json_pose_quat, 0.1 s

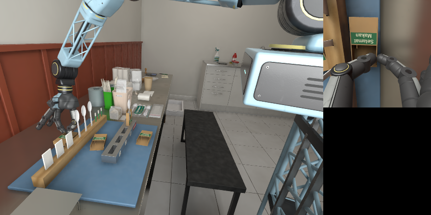R 864 29 57, -7 20 -98, 97 22 -2, 0, tips 0 -13 175, 30 116 165, 0 9 178, -30 116 165. Base. Camera 200 513 482, 34 -86 -37, -92 -39 7
{"arm": {"position": [0.864, 0.029, 0.057], "rotation": [0.090, -0.620, -0.777, -0.056], "gripper": 0.000, "thumb": [0.000, -0.013, 0.175], "index": [0.030, 0.116, 0.165], "middle": [0.000, 0.009, 0.178], "ring": [-0.030, 0.116, 0.165]}, "base": [0.000, 0.000, 0.000]}

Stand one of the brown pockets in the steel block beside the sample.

{"arm": {"position": [0.871, 0.031, 0.115], "thumb": [0.000, -0.011, 0.175], "index": [0.030, 0.115, 0.166], "middle": [0.000, 0.006, 0.177], "ring": [-0.030, 0.115, 0.166]}}
